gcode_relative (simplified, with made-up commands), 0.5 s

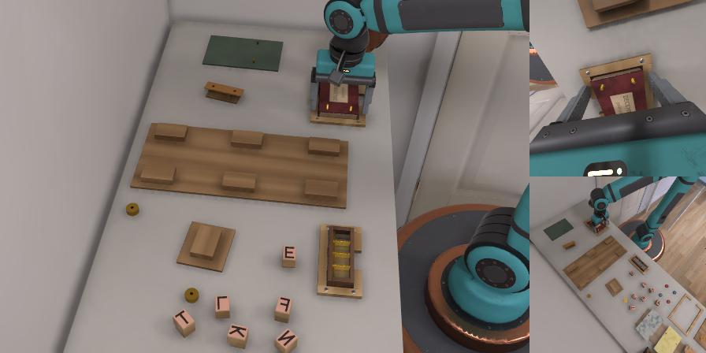R 325 -318 27, 0 0 -100, 92 -38 0, 95. Camera 795 606 906, -22 -64 -73, -95 30 2

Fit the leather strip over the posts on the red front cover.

G91 G1 X49.7 Y-29.6 Z42.8 A0.0 B0.1 C-2.9 S95.4
